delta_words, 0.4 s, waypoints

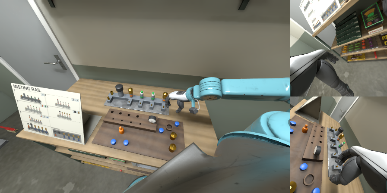R 154 428 332, 1 100 0, -68 0 74, 42, tips 15 18 124, 24 75 125, 6 75 125. L -399 682 -189, 0 100 0, 50 0 -87, 96, tips 15 12 123, 21 -106 124, 4 -106 125. Base. Head -30 46. Camera 1436, 0 71 70, 100 0 0

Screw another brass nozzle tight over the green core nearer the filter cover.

R right 3 down 18 near 37 ccw 35 open 1t500500500i500500500m500500500 L right 0 B500500500
